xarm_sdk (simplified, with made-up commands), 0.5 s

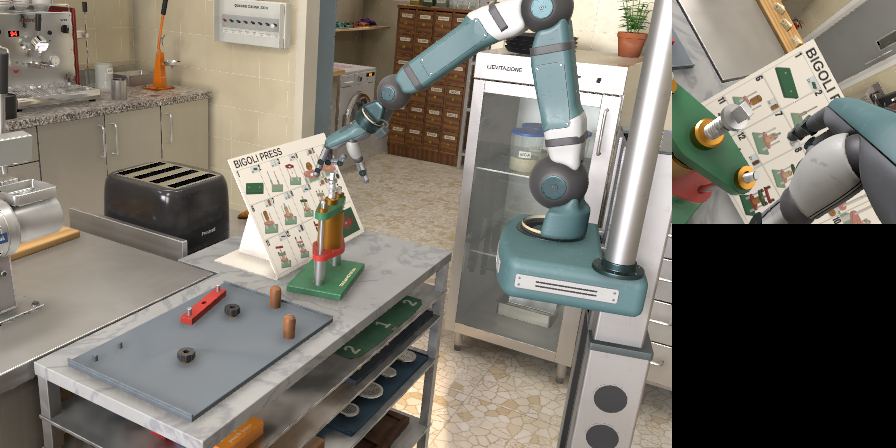R 541 -77 241, 1 -17 -98, 100 6 0, 72, tips 15 -12 123, 15 106 124, 6 43 74. Base. Camera 110 1444 670, 26 -91 -33, -95 -29 6
arm.set_servo_cartesian([540.9, -77.3, 240.6, -179.8, 10.0, 93.3])
arm.set_gripper_position(637)
arm.move_thumb(15.3, -12.3, 123.0)
arm.move_index(15.2, 105.8, 123.6)
arm.move_middle(6.4, 43.4, 74.2)
base.move(0.0, 0.0, 0.0)

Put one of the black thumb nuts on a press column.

arm.set_servo_cartesian([556.1, -33.2, 304.8, -179.9, 8.7, 96.7])
arm.set_gripper_position(475)
arm.move_thumb(15.3, -0.3, 125.0)
arm.move_index(15.2, 93.8, 125.6)
arm.move_middle(6.4, 43.4, 74.0)
